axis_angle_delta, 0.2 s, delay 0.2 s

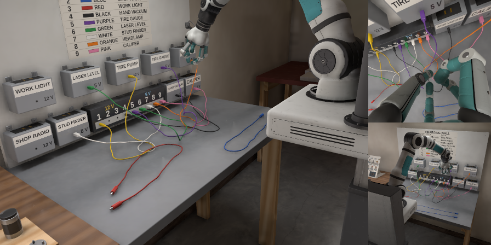R 705 -157 285, 44 7 -89, -84 -31 -44, 19, tips 0 0 146, 25 -8 108, 16 21 137, -15 21 137, -25 -8 109. Base. Camera -159 932 526, 60 -71 -36, -78 -63 -5

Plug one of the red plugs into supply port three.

position: 0.0 0.3 0.0; rotation: -1.00 -0.05 -0.02 0.2; gripper: 2.5; thumb: 0.0 0.0 0.0; index: 0.0 0.0 0.0; middle: 0.2 0.4 0.5; ring: -0.3 0.4 0.5; little: 0.0 0.0 0.1
base: 0.0 8.1 -0.1
